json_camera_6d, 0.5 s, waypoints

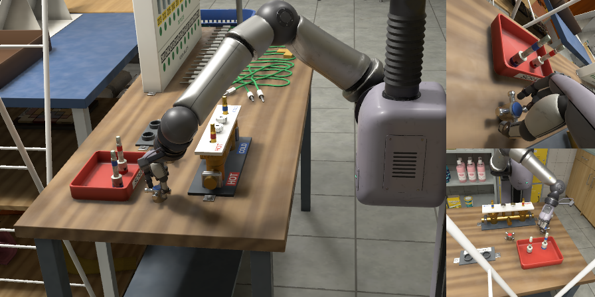R -137 85 1353, 6 89 44, -57 -33 75, 28, tips 13 13 105, 13 69 106, 5 37 62, -8 34 55. Base. Camera 1495, -6 -89 -44
{"arm": {"position": [-0.137, 0.085, 1.353], "rotation": [-0.816, 0.299, -0.494, -0.574, -0.333, 0.748], "gripper": 0.028, "thumb": [0.013, 0.013, 0.105], "index": [0.013, 0.069, 0.106], "middle": [0.005, 0.037, 0.062], "ring": [-0.008, 0.034, 0.055]}, "base": [0.000, 0.000, 0.000]}

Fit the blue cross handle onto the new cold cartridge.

{"arm": {"position": [-0.137, 0.088, 1.354], "rotation": [-0.816, 0.298, -0.495, -0.575, -0.333, 0.748], "gripper": 0.010, "thumb": [0.013, 0.025, 0.104], "index": [0.013, 0.054, 0.106], "middle": [0.005, 0.037, 0.062], "ring": [-0.008, 0.034, 0.056]}, "base": [0.000, 0.000, 0.000]}
